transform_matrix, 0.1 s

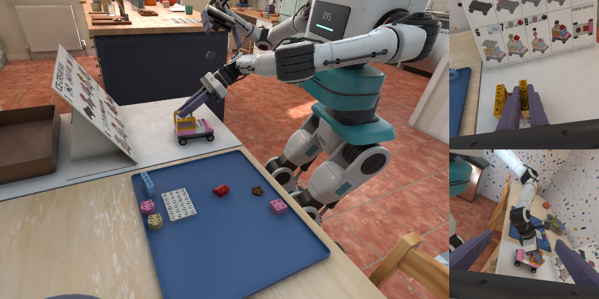R 426 -212 1033, 2 95 -31, 91 11 40, 128. L 608 -1 829, 79 12 -61, 14 -99 -1, 14. Camera 642 804 1233, -19 -80 -57, -98 20 5
right matrix: -0.416 0.909 0.025 0.426 0.295 0.109 0.949 -0.212 0.860 0.402 -0.314 1.033; gripper: 0.128
left matrix: 0.601 0.138 0.787 0.608 0.075 -0.990 0.117 -0.001 0.796 -0.011 -0.606 0.829; gripper: 0.014

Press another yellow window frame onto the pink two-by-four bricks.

right matrix: -0.416 0.909 0.024 0.427 0.295 0.110 0.949 -0.212 0.860 0.402 -0.314 1.033
left matrix: 0.611 0.138 0.780 0.608 0.076 -0.990 0.116 -0.001 0.788 -0.012 -0.615 0.822; gripper: 0.000
